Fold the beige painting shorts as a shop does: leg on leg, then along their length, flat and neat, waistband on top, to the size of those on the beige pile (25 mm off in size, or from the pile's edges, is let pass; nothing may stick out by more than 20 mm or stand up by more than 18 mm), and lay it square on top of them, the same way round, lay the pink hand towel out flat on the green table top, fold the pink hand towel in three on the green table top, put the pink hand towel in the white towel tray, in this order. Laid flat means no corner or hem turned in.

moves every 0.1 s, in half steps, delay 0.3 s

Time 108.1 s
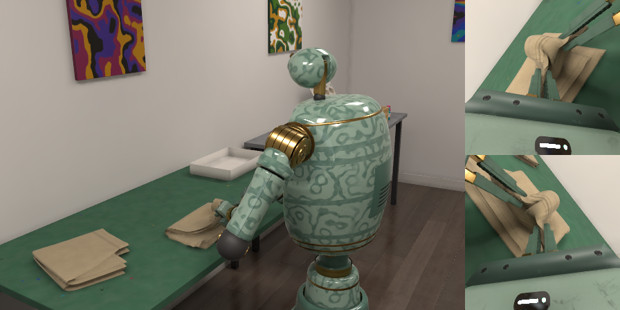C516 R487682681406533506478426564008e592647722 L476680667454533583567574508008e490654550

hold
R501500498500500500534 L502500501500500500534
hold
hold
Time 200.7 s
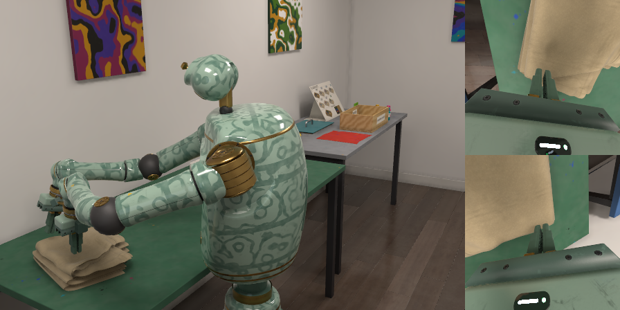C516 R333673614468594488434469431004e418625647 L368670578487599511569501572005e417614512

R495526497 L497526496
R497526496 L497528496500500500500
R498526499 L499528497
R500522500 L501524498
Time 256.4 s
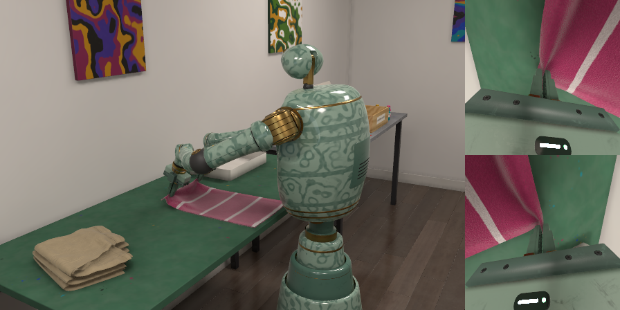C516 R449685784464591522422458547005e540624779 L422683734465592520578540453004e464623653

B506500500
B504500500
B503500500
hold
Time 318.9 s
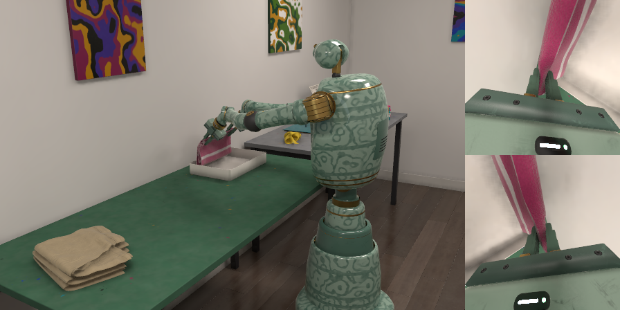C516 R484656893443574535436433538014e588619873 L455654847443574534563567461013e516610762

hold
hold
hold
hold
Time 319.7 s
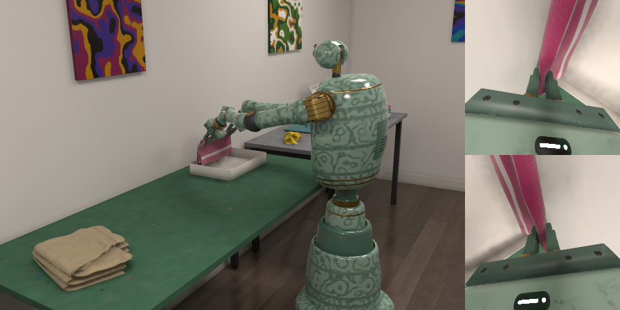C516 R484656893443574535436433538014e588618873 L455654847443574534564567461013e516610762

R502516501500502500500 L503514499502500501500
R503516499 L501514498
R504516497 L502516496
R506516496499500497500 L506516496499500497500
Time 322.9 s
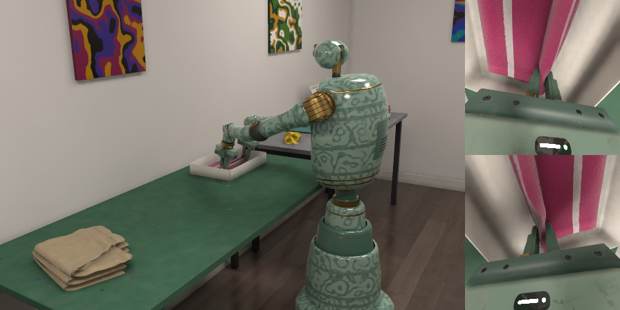C516 R508690878482598512417478551013e590628868 L478688833481598512583522450012e522621763

hold
L503500499
R503500499
R504500497498500499510 L504500497500500500510
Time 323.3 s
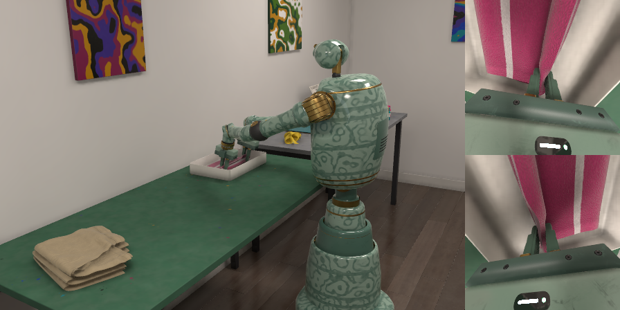C516 R508690878483598511417479551013e590628868 L479689833482598511584521449012e522621764

R506502496497498496500 L506502496499500497500
R511502496496498494512 L510502494496500494513
R514500494495500493500 L513500491494500490500
R516500490495500491513 L516500490494500490514
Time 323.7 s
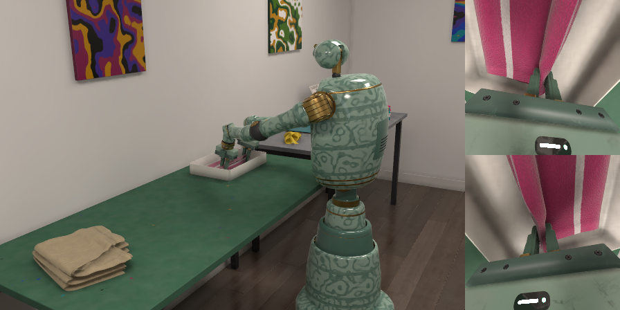C516 R509690878483598511417480551023e590628868 L479689833482598511584521449022e522622763

R516500490494500490500 L516498490494500490500
R513500491494500490508 L516500490494500490507
R511498492495500493500 L512500494495500491500
R507498495497500496500 L506498496
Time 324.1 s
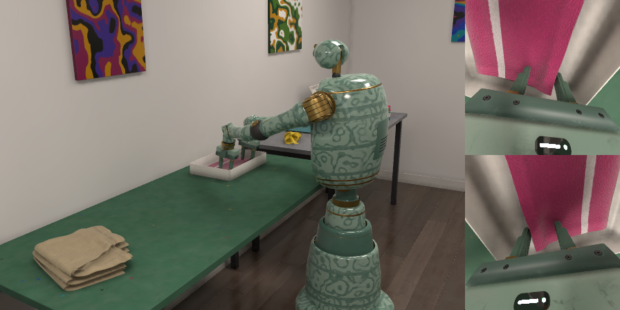C516 R512691877488599507415486551048e590628868 L482689831488599507585514449049e523621765

R504498497499500497500 L504498497
hold
hold
hold
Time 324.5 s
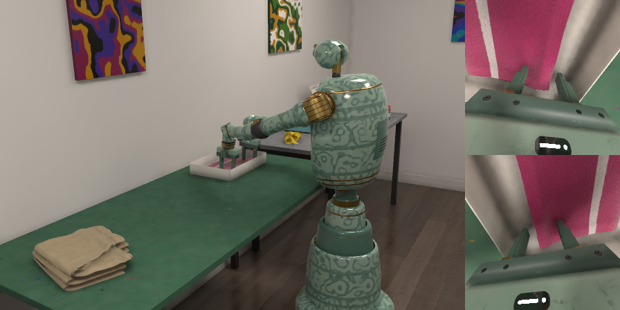C516 R514691875493600503415493552056e589628867 L484689830494600504585507448056e524620766

R500488500 L500488500
R499478502 L500476500
R499472502 L500472500
R500470500 L500472500
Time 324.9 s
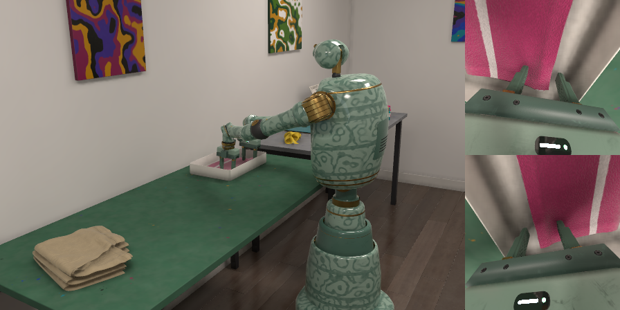C516 R514691875494600503415493552056e588628867 L484689829494600504585507448056e524620766

R500468500e500484513 L497470501e488484497
R500468500 L499466502
R500464500 L500462500
R501462498 L501462498
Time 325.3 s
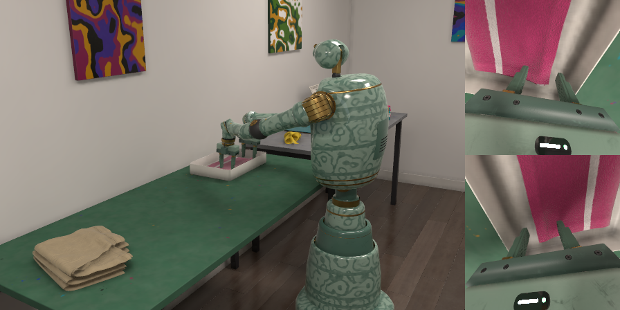C516 R513685875494600503415493552056e589626868 L484684830494600504585507448056e522619764

R500460500 L500460500
R500458500500500500507 L500458500498500499508
R505456498 L504456495
R512454493500500500509 L510454489500498500517
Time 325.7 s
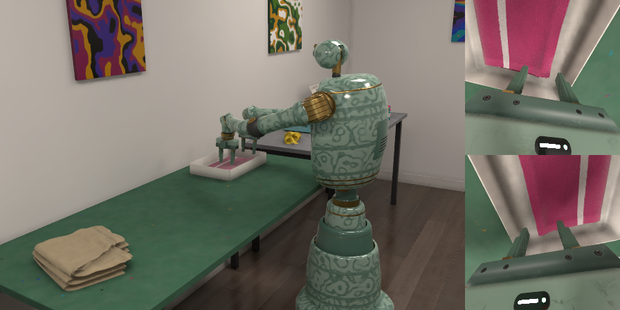C516 R513678875494600503415493552056e589623871 L483676830494600504585507448056e519617762

R521452488 L516452481
R531452482500500500510 L525450472500500500509
R542452478 L533450465
R548454474501500498510 L536454457499500497510
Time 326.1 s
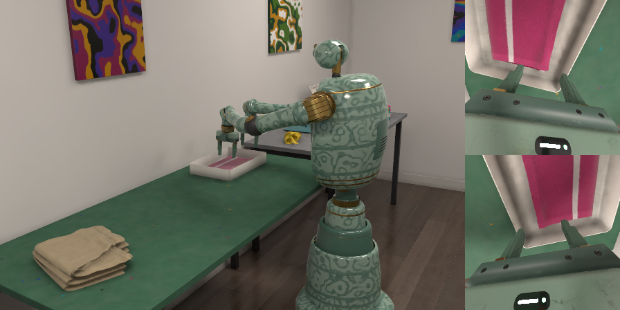C516 R514668875494600504415493552073e589620874 L484666829494600504585507448073e516615760

R551458473 L538460454
R550464471498500499504 L537464451498500499504
R549470472 L537468451
R547472476497500496503 L536472453497500496503
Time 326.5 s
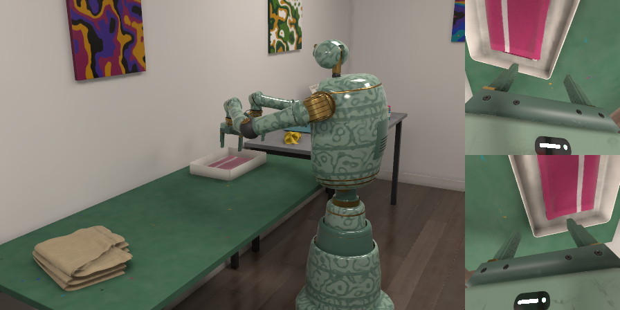C516 R523657870493600504415492552093e596617880 L490655821494600504585507449092e511615750

R545476475498500495500 L533476454496500494500
R544480472498500495500 L529478454496500494503
R543480474497500496500 L529480454
R542482478497500496505 L529482454497500496500
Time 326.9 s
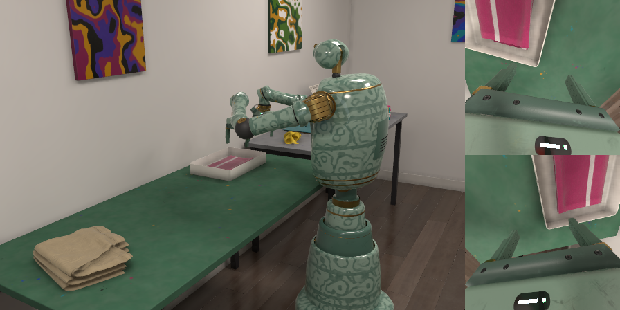C516 R533650865494600504415493552100e602612886 L498648811494600503585507448099e505612738

R539484479497500496500 L528484456498500495500
R537488478497500496500 L526488459498500495504
R535490479e514492509 L523490460
R533492482497500496503e511494505 L522490464
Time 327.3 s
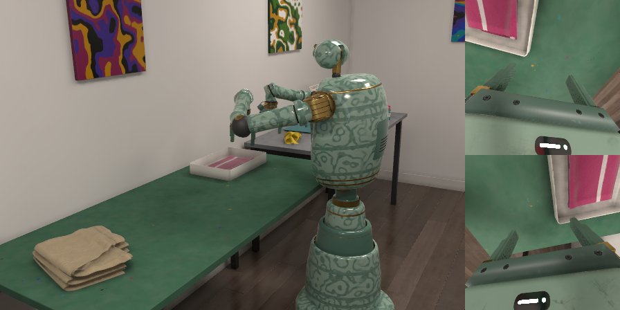C516 R542646859496600503415495552105e607607890 L504644800496600502585504448102e502607729

R529492485e511492505 L520492467497500496500
R527494486499500497500 L516494470497500496503
R525496485 L516498472
R522498486 L515498474499500497500
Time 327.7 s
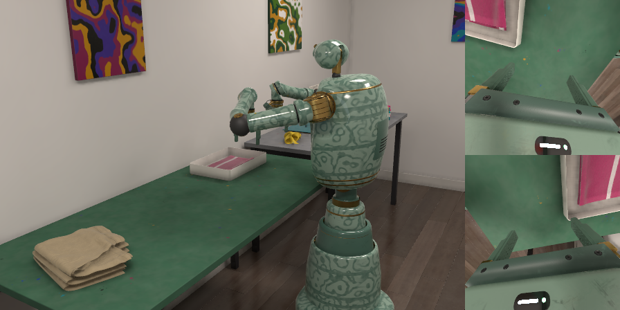C516 R550643855498600501415498552108e610605892 L509641792498600501585503448106e500605721

R521498488499500497500 L514496476
R520498490 L512498479
L507500486
R504500497 L503500495
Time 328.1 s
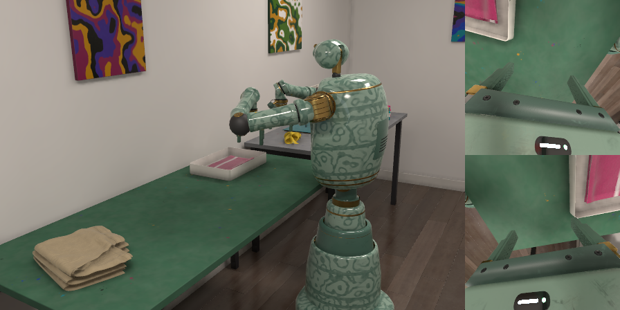C516 R555642852499600501415499552108e612603893 L513641785500600500585500448109e500603716

hold
hold
hold
hold
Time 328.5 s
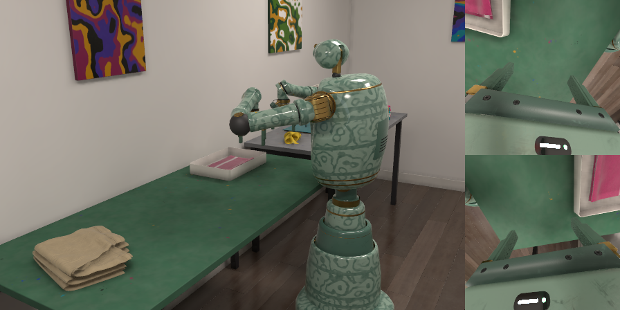C516 R558642851500600500415500552108e613603894 L514640782500600500585500448109e500602713

hold
hold
hold
hold
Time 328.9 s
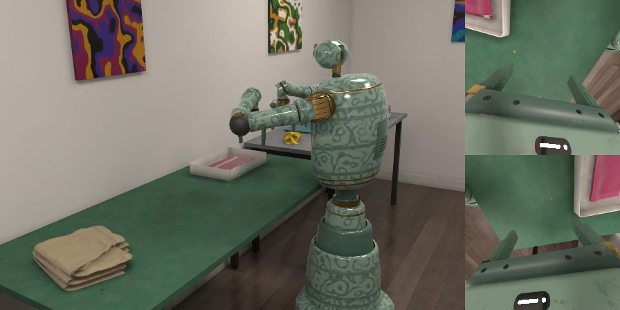C516 R558642851500600500415500552108e613603894 L514640782500600500585500448109e500602713

hold
hold
hold
hold
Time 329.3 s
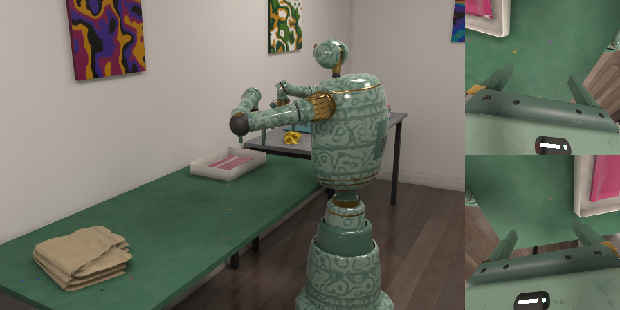C516 R558642851500600500415500552108e613603894 L514640782500600500585500448109e500602713

done
